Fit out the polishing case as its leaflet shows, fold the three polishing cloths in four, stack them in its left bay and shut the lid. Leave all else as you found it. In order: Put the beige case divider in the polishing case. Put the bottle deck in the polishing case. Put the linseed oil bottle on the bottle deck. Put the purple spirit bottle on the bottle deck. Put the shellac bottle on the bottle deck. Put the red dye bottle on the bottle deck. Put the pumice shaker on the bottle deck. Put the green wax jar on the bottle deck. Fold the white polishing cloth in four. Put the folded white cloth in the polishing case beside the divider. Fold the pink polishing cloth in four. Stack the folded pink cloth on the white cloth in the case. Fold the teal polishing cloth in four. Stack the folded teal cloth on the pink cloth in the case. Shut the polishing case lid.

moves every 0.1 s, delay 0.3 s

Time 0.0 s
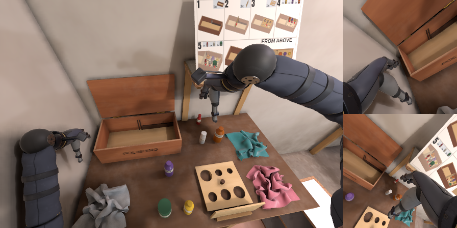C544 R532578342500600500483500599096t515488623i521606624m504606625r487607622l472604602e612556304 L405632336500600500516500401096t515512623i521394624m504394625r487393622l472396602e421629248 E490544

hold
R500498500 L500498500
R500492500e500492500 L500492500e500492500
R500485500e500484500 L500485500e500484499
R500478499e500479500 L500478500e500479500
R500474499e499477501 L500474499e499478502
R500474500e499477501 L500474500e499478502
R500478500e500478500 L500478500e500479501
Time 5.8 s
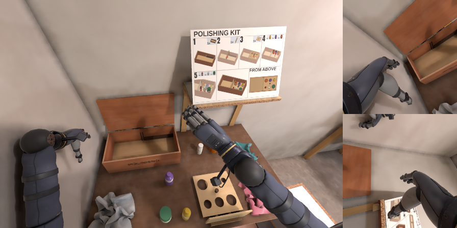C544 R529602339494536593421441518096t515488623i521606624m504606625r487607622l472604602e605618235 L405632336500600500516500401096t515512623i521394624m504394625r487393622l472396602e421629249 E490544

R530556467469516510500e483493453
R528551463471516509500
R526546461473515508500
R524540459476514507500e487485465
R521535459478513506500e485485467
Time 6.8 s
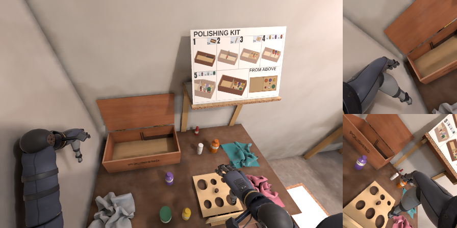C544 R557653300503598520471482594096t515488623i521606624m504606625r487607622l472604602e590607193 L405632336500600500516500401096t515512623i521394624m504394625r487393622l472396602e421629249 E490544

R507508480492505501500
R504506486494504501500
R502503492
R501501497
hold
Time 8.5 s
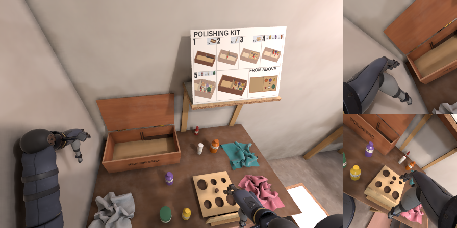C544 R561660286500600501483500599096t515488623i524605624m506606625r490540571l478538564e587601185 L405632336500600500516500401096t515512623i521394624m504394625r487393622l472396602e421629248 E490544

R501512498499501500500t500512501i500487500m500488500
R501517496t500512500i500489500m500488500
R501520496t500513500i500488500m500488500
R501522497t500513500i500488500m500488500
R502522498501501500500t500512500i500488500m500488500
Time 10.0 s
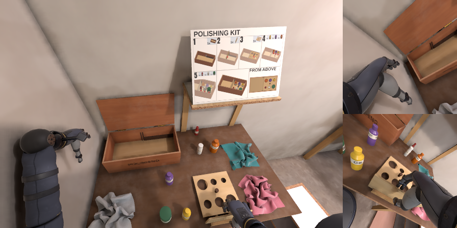C544 R562684283500600500485500599021t516529623i523565625m506566624r490540565l479539559e582606187 L405632336500600500516500401096t515512623i521394624m504394625r487393622l472396602e421629248 E490544

hold
Rt500497501
Rt500504501i500494500m500495500
Rm500495500
Rt500506500i500494500m500495500
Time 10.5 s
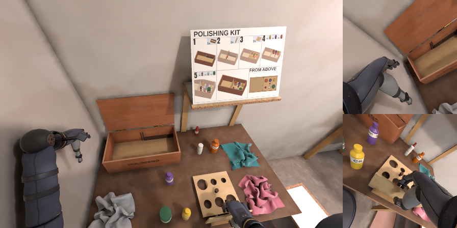C544 R562686283500600500485500599029t515525624i523569626m506569625r490540566l479539559e582606188 L405632336500600500516500401096t515512623i521394624m504394625r487393622l472396602e421629248 E490544

Rt500506500i500494500m500495500
Rt500505500i500494500m500495500
Rt500505500i500494500m500495500
Rt500505500i500493500m500495500
Rt500506500i500493500m500495500
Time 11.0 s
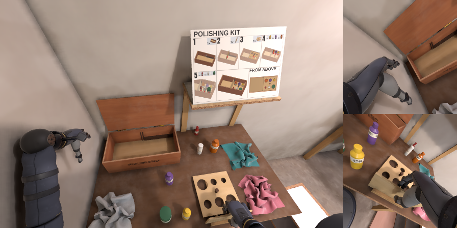C544 R562686283500600500485500599014t515532625i524561626m506562625r490540566l479539560e582606188 L405632336500600500516500401096t515512623i521394624m504394625r487393622l472396602e421629248 E490544

Rt500506500i500494499m500495500
Rt500501499i500498499m500495500
Rt501511496i498492497m500497498
Rt503529488i496484494m499490494r500500498l500500498
Rt506543476i494477489m498483488r500500497l501500497
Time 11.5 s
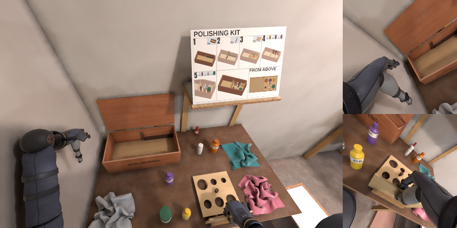C544 R562686283500600500485500599003t515536626i524554626m507555626r490540566l479539560e582606188 L405632336500600500516500401096t515512623i521394624m504394625r487393622l472396602e421629248 E490544

Rt507546471i492475487m498480487r500500497
Ri492474486r500500497l501501497
Rt507545472r500500497
Rr500500497l500500498
Rr500500497l500500498
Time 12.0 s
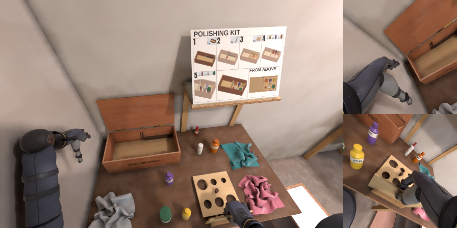C544 R562686283500600500485500599000t515539624i524553626m506553625r490540563l479539557e582606187 L405632336500600500516500401096t515512623i521394624m504394625r487393622l472396602e421629248 E490544

hold
R500495500r500501497l500501498
R500485500
R499473502
R496461506500499500500r499501499l500501499
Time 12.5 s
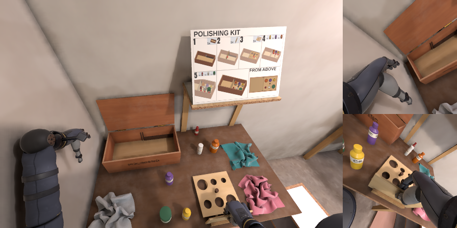C544 R562685283500600500485500599000t514539624i524553626m506553625r490540558l479540553e582606187 L405632336500600500516500401096t515512623i521394624m504394625r487393622l472396602e421629248 E490544

R491457513499497500500
R485461524499496500500
R480467532500494500500r500502499
R477470535500492500500
R473473534500490500500
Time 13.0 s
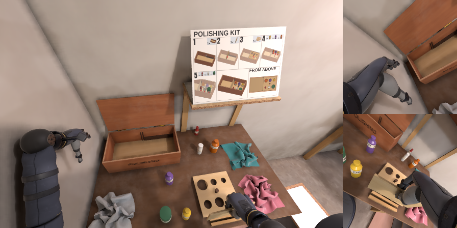C544 R559666289500600500482500598000t514539624i524553626m506554625r490541557l478541551e585607190 L405632336500600500516500401096t515512623i521394624m504394625r487393622l472396602e421629249 E490544

R469475531500487500500
R466477529500484501500
R465478528500482501500
R465480527500482500500e497520561
R465480527500483500500
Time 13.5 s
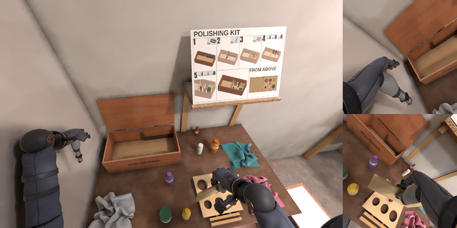C544 R543652306500600500461500592000t514539624i524553626m506554625r490543556l478542551e589623216 L405632336500600500516500401096t515512623i521394624m504394625r487393622l472396602e421629248 E490544

R464479527500483501500
R464479527500482501500
R465479527500482500500
R465479527500483500500
R464480526500483501500
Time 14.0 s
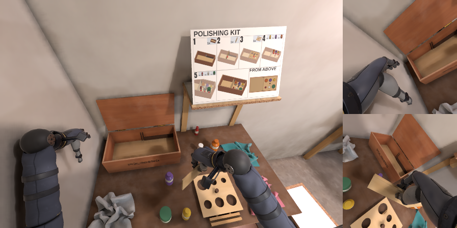C544 R524641321500600500433500575000t514539624i524553626m506554625r490543556l478542551e585630249 L405632336500600500516500401096t515512623i521394624m504394625r487393622l472396602e421629248 E490544

R462482525500483501500
R461485523500483501500e470491544
R459488520500482501500e468489538
R457490518500482501500e470486536
R456490518500483500500e478479540
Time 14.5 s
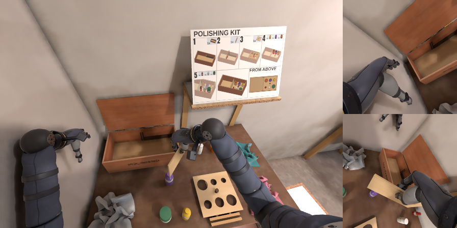C544 R505632335501600500413501549000t514539624i524553626m506554625r490543556l478542551e572627278 L405632336500600500516500401096t515512623i521394624m504394625r487393622l472396602e421629248 E490544

R457491519501483500500e483473542
R457491519501483501500e487468542
R457491518500483501500e486463542
R458491519500483501500e479462537
R460491518500484501500e469468526
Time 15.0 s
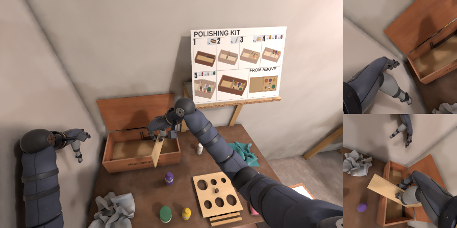C544 R481627345501600500402501518000t514539624i524553626m506554625r490543556l478542551e560614300 L405632336500600500516500401096t515512623i521394624m504394625r487393622l472396602e421629248 E490544

R464493515500486501500
R470494511500488501500
R479495509501491501500t509544472i492473485
R487496506501495501500
hold
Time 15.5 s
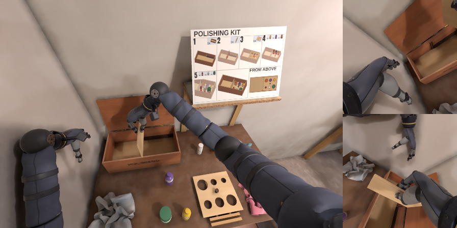C544 R461623353501600499401501490000t514539624i524553626m506554625r490543556l478542551e544598313 L405632336500600500516500401096t515512623i521394624m504394625r487393622l472396602e421629248 E490544

hold
hold
hold
B503500500
B514500500
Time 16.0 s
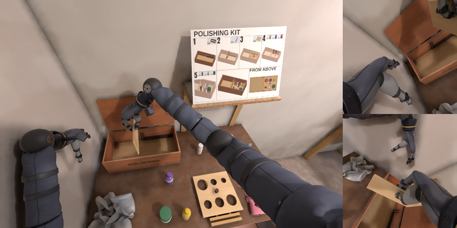C544 R458622355500600500401500485000t514539624i525552626m506554625r490543556l478542551e540595314 L405632336500600500516500401096t515512623i521394624m504394625r487393622l472396602e421629248 E490544

B527500500
B533500500
R499504507 B528500500
B515500500
hold
